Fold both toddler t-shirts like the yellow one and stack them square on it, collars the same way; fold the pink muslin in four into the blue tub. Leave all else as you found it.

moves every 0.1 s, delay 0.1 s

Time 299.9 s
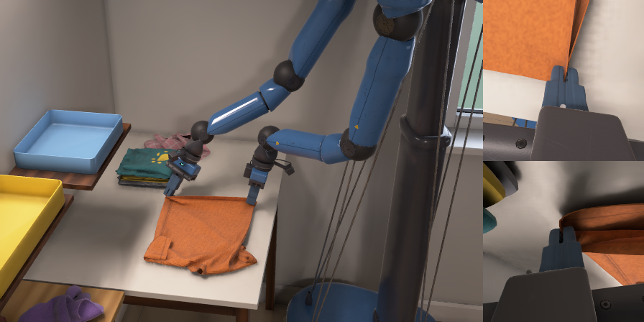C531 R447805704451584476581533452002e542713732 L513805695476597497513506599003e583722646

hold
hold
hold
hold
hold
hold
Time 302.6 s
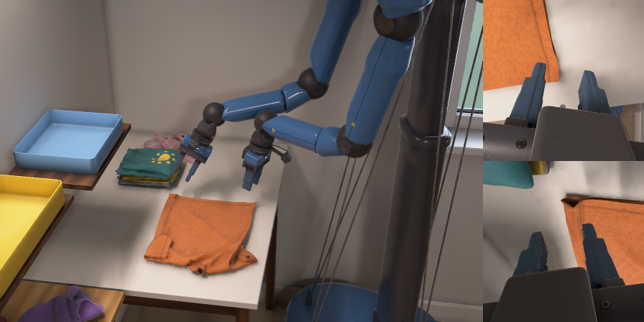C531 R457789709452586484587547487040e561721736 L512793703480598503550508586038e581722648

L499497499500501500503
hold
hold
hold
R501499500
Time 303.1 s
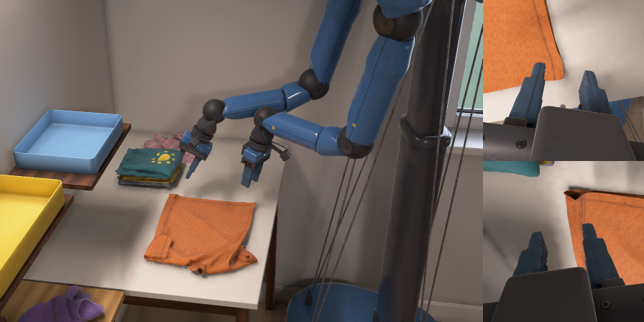C531 R457786708452587486588547491040e562721735 L512791703480598503554509584041e582722647

hold
hold
hold
R500499497502496500500 L501498497500502500500
R499498494504492501500 L502496492500503500500
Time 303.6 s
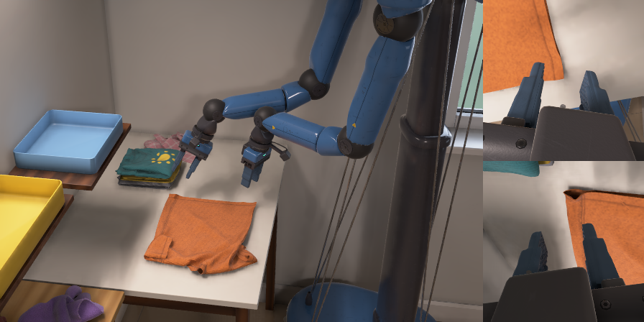C531 R457786708452587485588547494040e561721735 L512791702480598503555509583041e582722647

R499496490505489501500 L502495487499503500500
R499494488506487501497 L503494485499504500500
R499494487507485501500 L503493484499505500500
R499495487507485501500 L503493484499505501500
R500495488507485500500 L503493485499505501500
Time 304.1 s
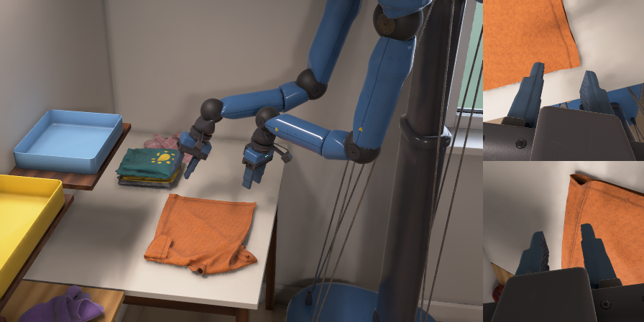C531 R457784702454587484586548519037e560720734 L513788695480598504560510579041e586723643

R500495488508485500500 L504494484498505500500
R499495487507485501500 L503494485498504500500
R500495488507486501500 L503494485499504500500
R500495488507486501497 L503493485499505500500
R500495487507485501500 L504493485499505500500
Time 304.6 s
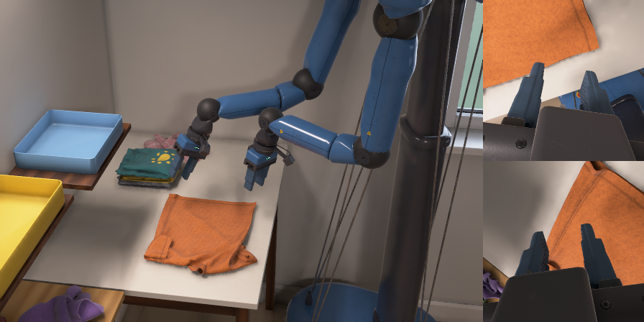C531 R456781695457589484575544549037e556719731 L515784687479598503567512573041e591724638

R500495487507485501500 L504493486499504500500
R500495487507485501500 L503494486499504500503
R501496488507485500500 L503494487499505500500
R501496488507486500500 L503494487498505501500
R500496487507486501500 L504495487498505501500
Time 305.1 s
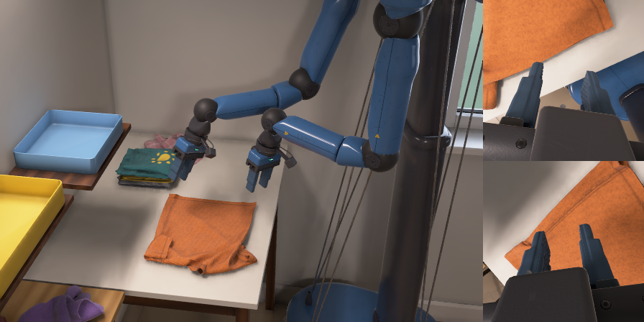C531 R457779687461591485554536576034e553717727 L517780678479598503575514565044e597724633

R501496487508485501500 L503494487499504500500
R501495487507485501497 L503494487499504500500
R501495487507485501500 L504494487499505500500
R501496488507486501500 L503494487499505500500
R501496487507486501500 L503495488499505500500
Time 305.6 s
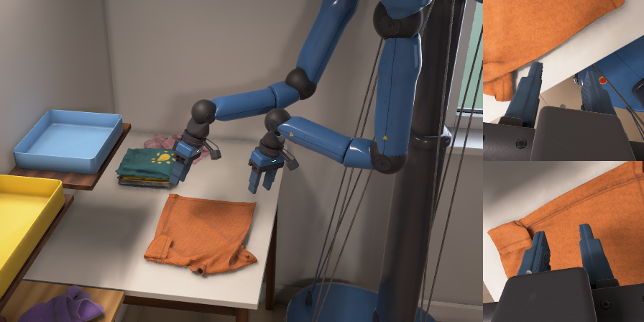C531 R457777681463592487532526591034e550716724 L519777671479598503580515559044e601724631

R501496487507485501496 L503495489499504500500
R501496487507485501500 L504494489498504500500
R501496487506484501500 L504495489498505500500
R502496486505483501500 L504495489499505500500
R504496486505483501500 L504495489499505499500
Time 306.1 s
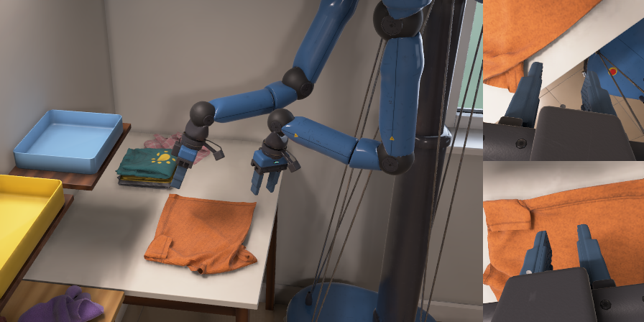C531 R458775673465593488499513599030e547713720 L521774664480598503585516550044e606723630

R504496486505483501500 L504495489498505499500
R505496486505483501500 L504495489498505499500
R506497485505483501497 L503495489499505499500
R507497485505483501500 L503495490499504500500
R508497485505483501500 L504496490498504500500
